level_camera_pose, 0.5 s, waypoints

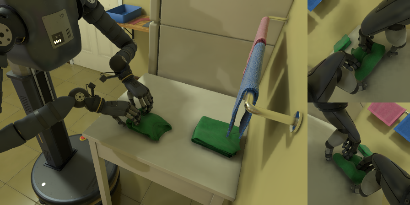R -74 592 637, 42 91 3, 90 -42 8, 45, tips 15 17 124, 21 77 125, 4 77 125, -12 77 121, -27 79 109. L -40 600 716, 15 98 -14, -74 21 64, 45, tips 15 -17 124, 21 -77 125, 4 -77 125, -13 -77 122, -28 -79 109. Base. Camera 1422, 2 61 79, 100 -4 0
R482648409542591503590458508045t500500500i500500500m500500500r500500500l500500500 L490650429515598486426521564045t500500500i500500500m500500500r500500500l500500500 B500500500

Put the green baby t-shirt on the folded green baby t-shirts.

R482649409542591503590458508045i500499500m500499500r500499500l500499500 L490651429515598487426520564045i499500500
